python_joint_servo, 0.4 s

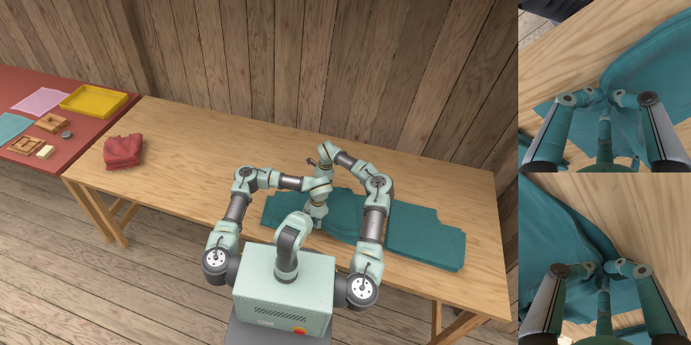R joints 102 14 -109 66 -102 96 -95, 605 -89 57, 0 0 -100, 42 -91 0, 4, tips 0 -13 143, 8 3 142, -7 3 142. L joints 91 3 -85 101 -127 117 143, 403 -72 61, -1 0 -100, 9 100 0, 5, tips 0 12 143, 7 -3 142, -10 -5 143. Torso joints 243. Base. Camera -390 -35 1226, 66 16 -74, 20 -98 -3
right.servo_j([1.783, 0.237, -1.910, 1.150, -1.776, 1.676, -1.661])
right.gripper.move(0.004)
right.move_thumb(0.000, -0.013, 0.143)
right.move_index(0.008, 0.003, 0.142)
right.move_middle(-0.007, 0.003, 0.142)
left.servo_j([1.581, 0.056, -1.481, 1.760, -2.225, 2.036, 2.501])
left.gripper.move(0.005)
left.move_thumb(0.000, 0.012, 0.143)
left.move_index(0.007, -0.003, 0.142)
left.move_middle(-0.010, -0.005, 0.143)
torso.move(0.243)
base.move(0.000, 0.000, 0.000)

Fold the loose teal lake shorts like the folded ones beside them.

right.servo_j([1.757, 0.258, -1.907, 1.219, -1.796, 1.635, -1.592])
right.gripper.move(0.013)
right.move_thumb(0.000, 0.005, 0.131)
right.move_index(-0.017, -0.009, 0.123)
right.move_middle(0.018, -0.010, 0.122)
left.servo_j([1.536, 0.058, -1.508, 1.768, -2.257, 2.005, 2.520])
left.gripper.move(0.015)
left.move_thumb(0.000, -0.009, 0.130)
left.move_index(-0.016, 0.009, 0.123)
left.move_middle(0.017, 0.010, 0.122)
